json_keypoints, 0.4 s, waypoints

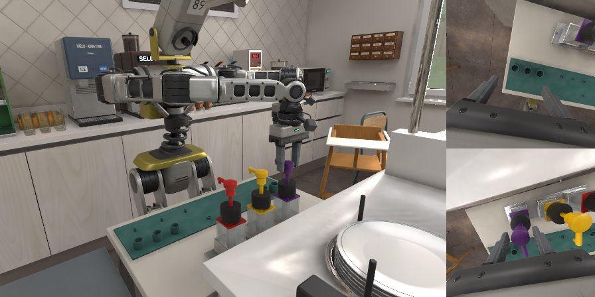R 489 116 997, 0 0 -100, -2 -100 0, 48. L 338 280 1022, 0 0 -100, 1 -100 0, 90. Base. Camera 977 -457 1279, -78 56 -30, 59 81 -2
{"right": {"points": [489.5, 116.3, 1116.8, 490.1, 150.5, 996.9, 488.8, 82.1, 996.8]}, "left": {"points": [337.7, 279.6, 1142.3, 338.3, 224.6, 1022.3, 337.0, 334.9, 1022.4]}, "base": [0.0, 0.0, 0.000]}

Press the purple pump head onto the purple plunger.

{"right": {"points": [489.1, 115.9, 1126.1, 489.6, 150.1, 1006.1, 488.3, 81.7, 1006.1]}, "left": {"points": [337.6, 279.5, 1142.0, 338.2, 224.5, 1021.9, 336.9, 334.8, 1022.1]}}
